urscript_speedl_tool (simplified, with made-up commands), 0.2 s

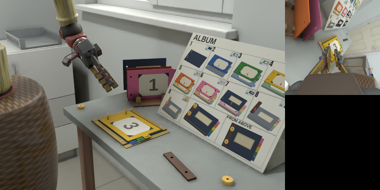R -114 351 1006, 57 53 -63, -1 -76 -65, 13. Base. Camera 452, 0 37 93, 100 0 0

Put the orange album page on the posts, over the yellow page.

speedl(in_tool([0.046, 0.000, -0.071, 0.44, 0.40, 0.39]), a=5)
rq_move(230)
set_base([0.000, 0.000, 0.00])
